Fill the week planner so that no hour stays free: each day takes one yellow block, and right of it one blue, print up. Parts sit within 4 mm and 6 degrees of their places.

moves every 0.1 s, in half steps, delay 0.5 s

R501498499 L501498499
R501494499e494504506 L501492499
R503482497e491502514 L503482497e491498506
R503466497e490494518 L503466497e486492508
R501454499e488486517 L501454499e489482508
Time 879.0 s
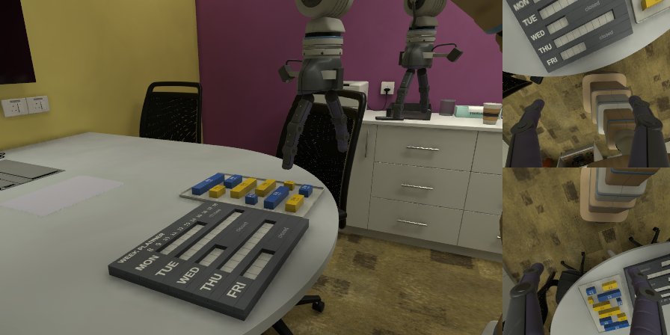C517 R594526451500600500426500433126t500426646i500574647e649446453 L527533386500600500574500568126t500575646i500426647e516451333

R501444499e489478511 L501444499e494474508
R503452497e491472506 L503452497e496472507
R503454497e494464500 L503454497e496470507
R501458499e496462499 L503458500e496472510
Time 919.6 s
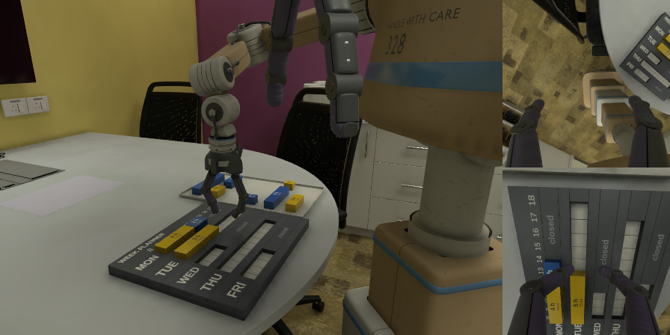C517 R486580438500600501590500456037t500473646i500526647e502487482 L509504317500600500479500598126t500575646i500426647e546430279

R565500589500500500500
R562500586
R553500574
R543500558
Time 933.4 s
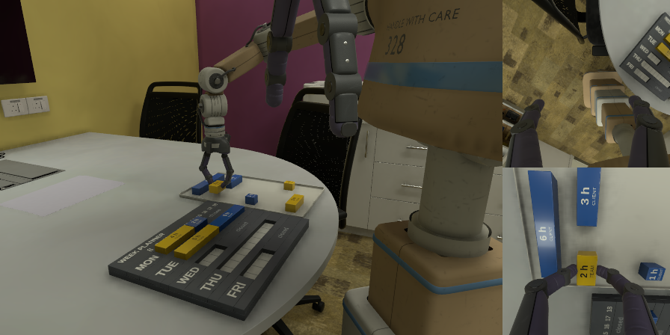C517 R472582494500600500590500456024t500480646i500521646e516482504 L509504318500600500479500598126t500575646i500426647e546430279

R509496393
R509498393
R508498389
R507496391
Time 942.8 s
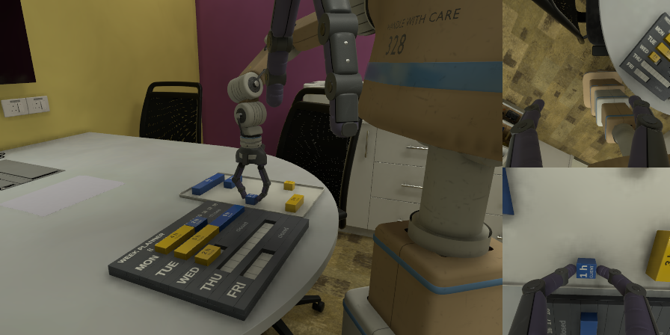C517 R498590479500600500590500456028t500478646i500523647e525483511 L509504318500600500479500598126t500575646i500426647e546430279

R501490498t500517493i500474489
R501478498
R500462492
R497448478
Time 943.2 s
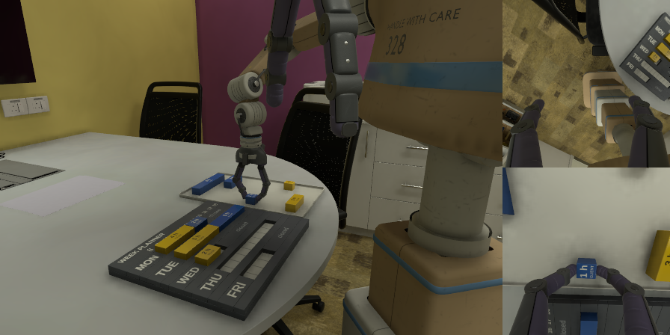C517 R498590479500600500590500456025t500480646i500521646e525483511 L509504318500600500479500598126t500575646i500426647e546430279

R490448451e471484482
R483462422e445492460
R477478403
R474490393
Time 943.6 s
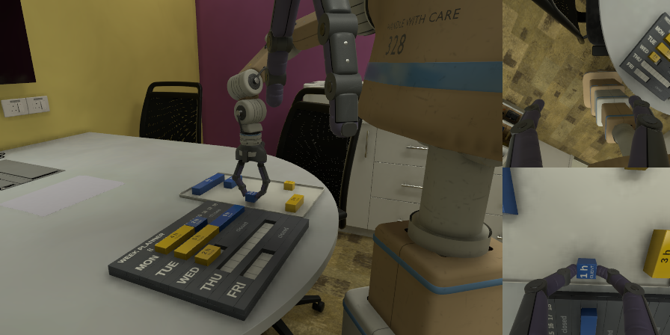C517 R498587479500600500590500456024t500480645i500521646e525483511 L509504318500600500479500598126t500575646i500426647e546430279

R476496393
R479496394
R476496393
R476496393
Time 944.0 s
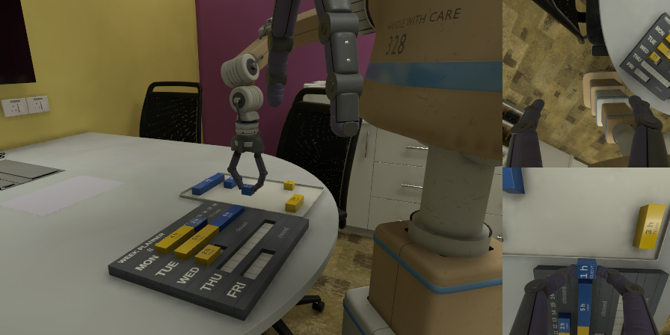C517 R494578464500600500590500456024t500480645i500521646e516480504 L509504318500600500479500598126t500575646i500426647e546430279

R476498393
R476498393
R479500404
R483502422
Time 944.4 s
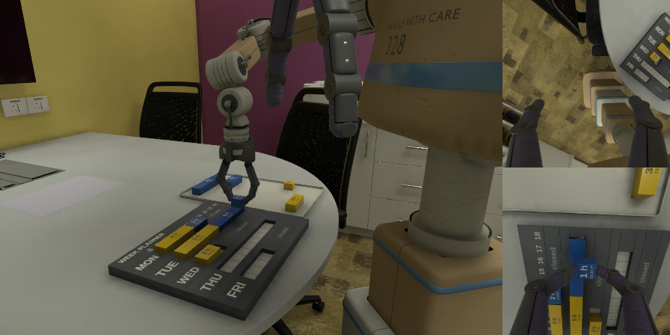C517 R489577444500600500590500456024t500480645i500521646e505483491 L509504318500600500479500598126t500575646i500426647e546430279

R488506443
R494508465
R498508484
R499506496
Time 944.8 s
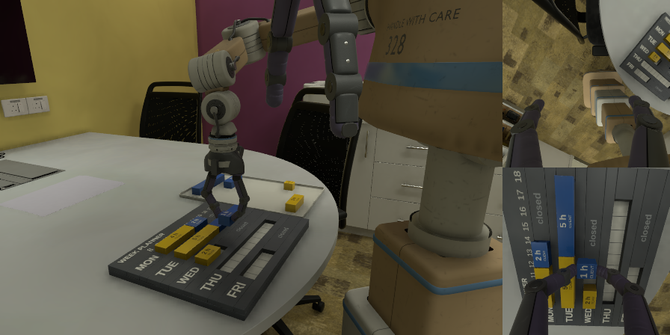C517 R483578418501600500590500456024t500480645i500521646e496486464 L509504317500600500479500598126t500575646i500426647e546430279

hold
hold
R502498501
hold
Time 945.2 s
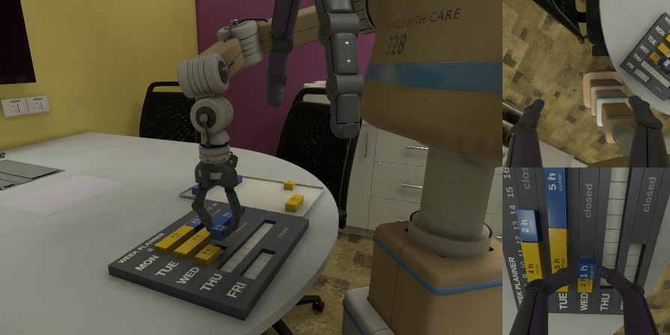C517 R481580409500600500590500456024t500480645i500521646e495488455 L509504317500600500479500598126t500575646i500426647e546430279

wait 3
R503496503
hold
hold
R502498501
hold
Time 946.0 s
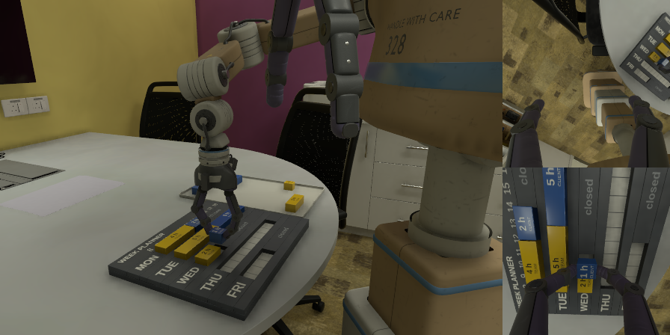C517 R481581409500600500590500456024t500480645i500521646e495488454 L509504317500600500479500598126t500575646i500426647e546430279

hold
R502504501e498496492
R500510500
R499512496
R501512498
R501510498
R500506498
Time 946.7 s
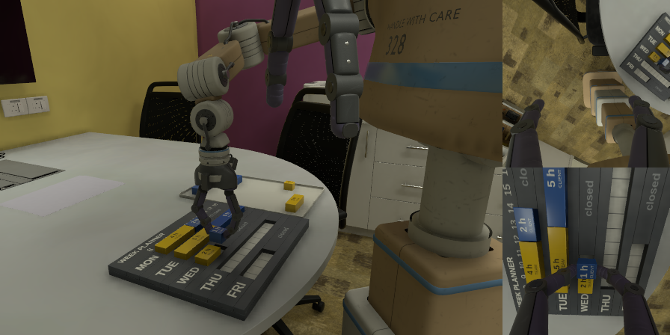C517 R481581409500600500590500456024t500480645i500521646e495488455 L509504317500600500479500598126t500575646i500426647e546430279

R502506500
R502506501
R502506501
R502506501
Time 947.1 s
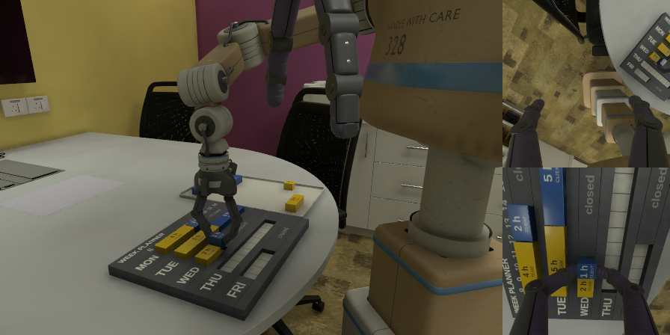C517 R481584409500600500590500456024t500480645i500521646e495489453 L509504317500600500479500598126t500575646i500426647e546430279

hold
hold
hold
R502500501t500509497i500487496
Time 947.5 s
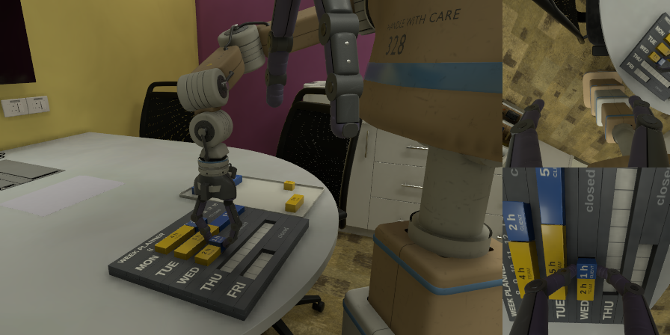C517 R480586409500600500590500456024t500480645i500521646e496490453 L509504317500600500479500598126t500575646i500426647e546430279

R502502501t500499500i500499500
Rt500498500i500502500
R504496499t500496500i500504500
R504492499t500497500i500504500
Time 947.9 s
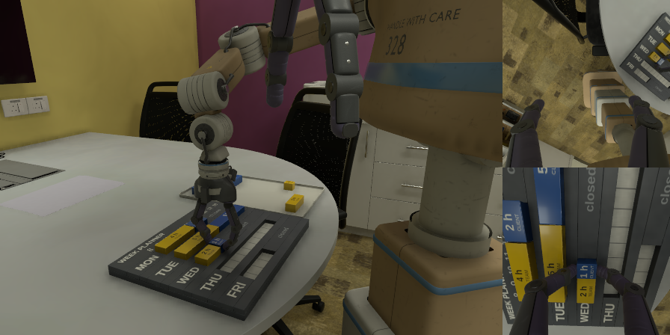C517 R480587409500600500590500456024t500480645i500521646e496491453 L509504317500600500479500598126t500575646i500426647e546430279

R506482501
R511470510t500498500
R520462522i500501500
R535470545
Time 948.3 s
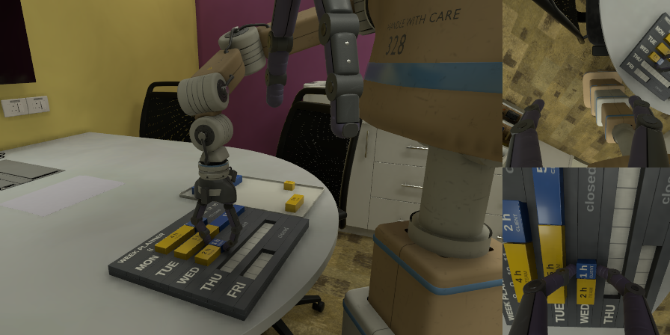C517 R481587409500600500590500456029t500477646i500523646e496491452 L509504317500600500479500598126t500575646i500426647e546430279

R551482566t500499500i500501500
R562494580
R565500583
R565502583
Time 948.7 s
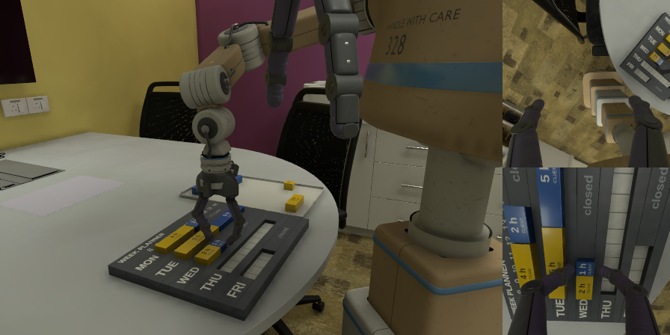C517 R483582411500600500590500456035t500474646i500526647e495488456 L509504317500600500479500598126t500575646i500426647e546430279

R565502581
R565502581
R565502581
R565500583
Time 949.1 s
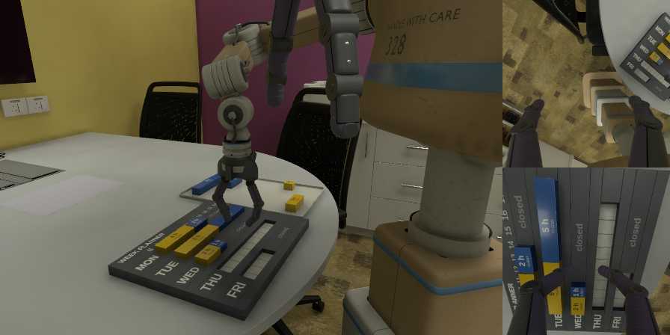C517 R495580427499600500590501456037t500473646i500526647e499488474 L509504317500600500479500598126t500575646i500426647e546430279

R565500581
R565502581
R562502580
R553500567
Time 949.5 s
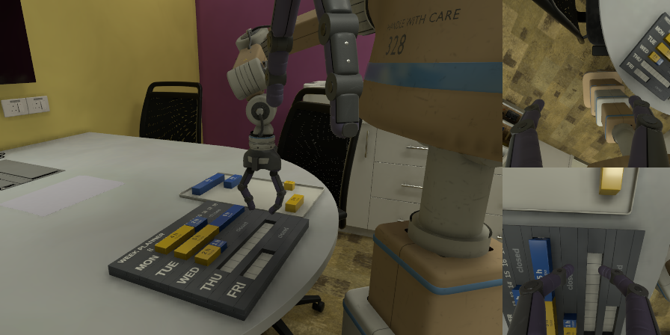C517 R507581442500600500590500456037t500473646i500526647e505488488 L509504317500600500479500598126t500575646i500426647e546430279

R543500551
R531500536
R520498524
R511498512
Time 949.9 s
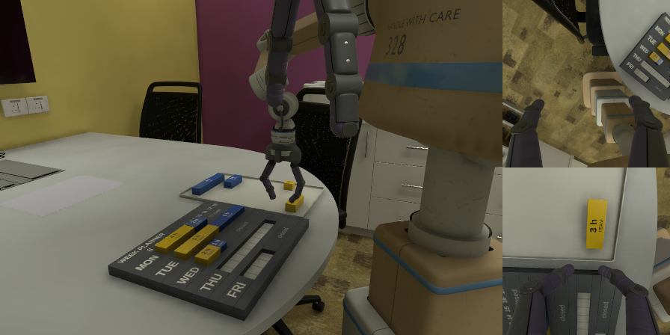C517 R522582463500600500590500456037t500473646i500526647e524486510 L509504318500600500479500598126t500575646i500426647e546430279

R507498504
hold
hold
hold
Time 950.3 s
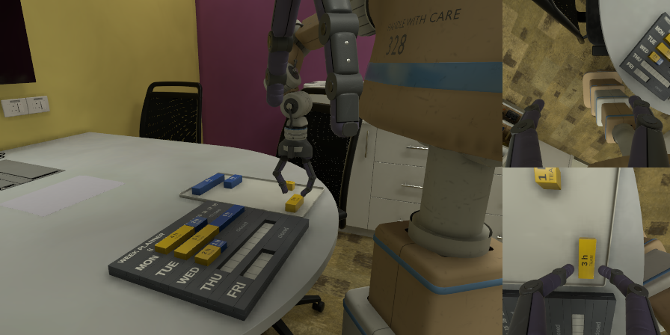C517 R529582472500600500590500456037t500473646i500526647e534482517 L509504318500600500479500598126t500575646i500426647e546430279

hold
hold
R501498496
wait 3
R500508498t500498500i500502500
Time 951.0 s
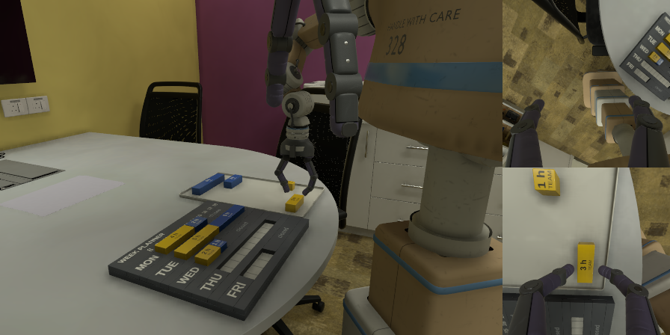C517 R530583472500600500590500456037t500473646i500526647e535482517 L509504318500600500479500598126t500575646i500426647e546430279

R499520494
R499524494
R501524498
R502516500
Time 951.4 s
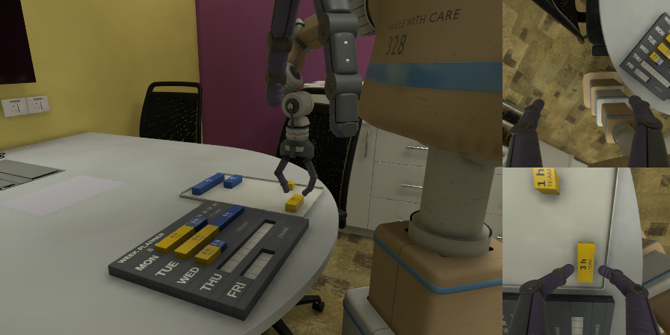C517 R529583472500600500590500456037t500473646i500526647e535482517 L509504318500600500479500598126t500575646i500426647e546430279

R502508500
Re494496499
hold
hold
